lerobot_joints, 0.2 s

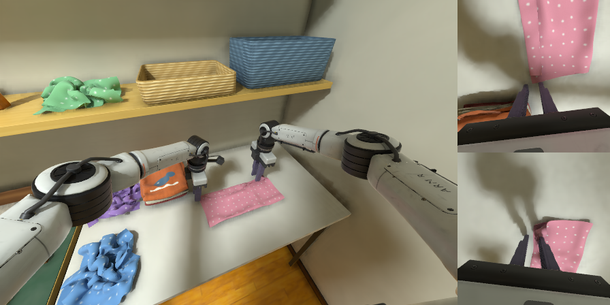R joints 79 26 -99 47 -83 71 102, 606 -247 817, 0 9 -100, -99 -15 -1, 27. L joints 81 -5 -109 41 -87 77 -34, 560 38 813, -1 14 -99, -99 -14 -1, 28. Torso joints 398. Base. Head -12 40. Camera 153 -17 1377, 75 -16 -64, -21 -98 0
{"right_j1.pos": 78.6, "right_j2.pos": 25.8, "right_j3.pos": -98.8, "right_j4.pos": 47.0, "right_j5.pos": -83.3, "right_j6.pos": 71.0, "right_j7.pos": 101.8, "right_grip.pos": 21, "left_j1.pos": 80.5, "left_j2.pos": -5.4, "left_j3.pos": -109.5, "left_j4.pos": 40.9, "left_j5.pos": -87.5, "left_j6.pos": 77.1, "left_j7.pos": -33.9, "left_grip.pos": 22, "t1.pos": 398.1, "forward.pos": 0.0, "left.pos": 0.0, "turn_left.pos": 0.0, "pan.pos": -11.9, "tilt.pos": 40.1}

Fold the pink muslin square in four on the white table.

{"right_j1.pos": 79.6, "right_j2.pos": 27.2, "right_j3.pos": -98.9, "right_j4.pos": 50.0, "right_j5.pos": -84.1, "right_j6.pos": 69.9, "right_j7.pos": 103.3, "right_grip.pos": 21, "left_j1.pos": 82.3, "left_j2.pos": -3.9, "left_j3.pos": -109.9, "left_j4.pos": 44.9, "left_j5.pos": -88.6, "left_j6.pos": 76.3, "left_j7.pos": -31.0, "left_grip.pos": 22, "t1.pos": 398.1, "forward.pos": 0.1, "left.pos": 0.0, "turn_left.pos": 0.0, "pan.pos": -11.9, "tilt.pos": 40.1}
